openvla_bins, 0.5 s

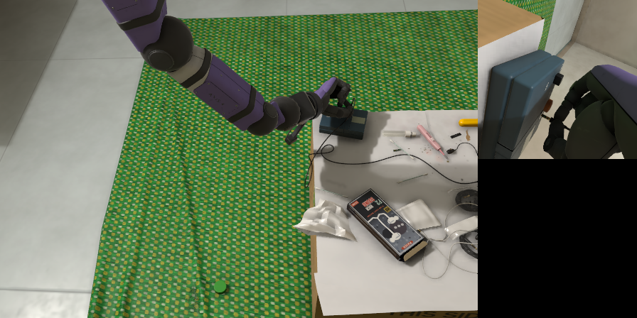R 289 -130 1157, 95 22 22, 1 -74 67, 0, tips 18 40 104, 20 53 103, 7 32 70, -8 28 64, -17 31 57. Base. Camera 1224, -9 -60 -79

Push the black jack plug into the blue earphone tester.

128 130 130 128 128 128 0 128 128 128 128 128 128 128 128 128 128 128 128 128 128 128 128 128 128
